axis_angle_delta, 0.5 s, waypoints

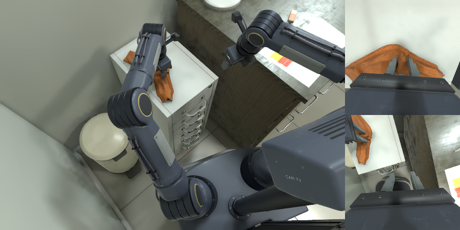R 403 -117 788, 29 5 -95, 15 -99 0, 44. L 559 92 636, 1 -5 -100, -97 -23 0, 30. Base. Camera 1 231 1456, 40 -13 -91, -35 -94 -2

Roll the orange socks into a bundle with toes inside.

right position: 0.0 0.0 0.0
left position: 0.0 0.0 -0.6; rotation: -0.17 0.92 -0.35 0.2; gripper: 1.0
